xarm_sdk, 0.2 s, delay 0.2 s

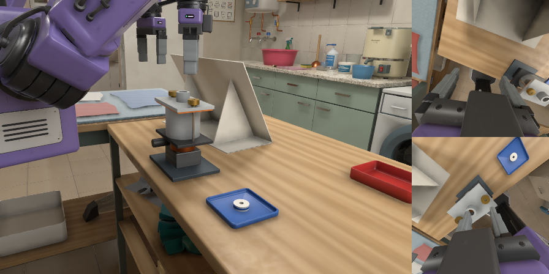R 399 -158 261, 0 0 -100, -70 -72 0, 44. L 490 145 259, 0 0 -100, 0 -100 0, 94. Base. Camera -65 -711 328, 65 70 -31, 74 -68 2
right.set_servo_cartesian([398.8, -158.4, 261.2, -180.0, 0.0, -44.3])
right.set_gripper_position(396)
left.set_servo_cartesian([490.0, 144.7, 259.0, -180.0, 0.0, 0.0])
left.set_gripper_position(850)
base.move(0.0, 0.0, 0.0)

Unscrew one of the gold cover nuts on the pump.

right.set_servo_cartesian([393.1, -174.9, 236.8, -180.0, 0.0, -60.9])
left.set_servo_cartesian([489.7, 145.5, 258.9, -180.0, 0.0, 0.0])
